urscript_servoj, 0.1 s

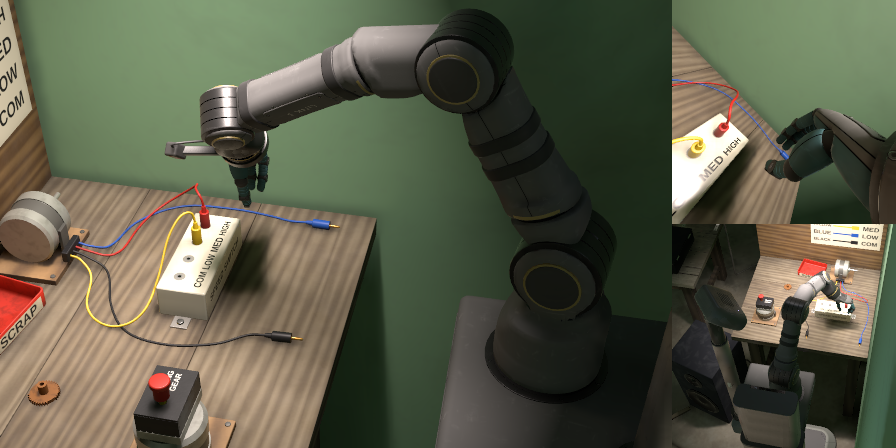R joints 12 23 3 98 136 -61 -76, 482 -178 122, -1 0 -100, -1 -100 0, 26, tips 13 20 104, 17 59 105, 4 59 105. Torso joints 515. Base. Camera 133 909 960, 16 -77 -62, -98 -20 0
servoj([0.2120, 0.4088, 0.0450, 1.7092, 2.3718, -1.0581, -1.3344])
rq_move(173)
set_thumb([0.013, 0.020, 0.104])
set_index([0.017, 0.059, 0.105])
set_middle([0.004, 0.059, 0.105])
set_torso([0.515])
set_base([0.000, 0.000, 0.0000])

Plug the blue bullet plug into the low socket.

servoj([0.3145, 0.3625, 0.0050, 1.7780, 2.3563, -0.9663, -1.4303])
rq_move(174)
set_thumb([0.013, 0.021, 0.104])
set_middle([0.004, 0.059, 0.106])
set_base([0.000, 0.000, -0.0002])
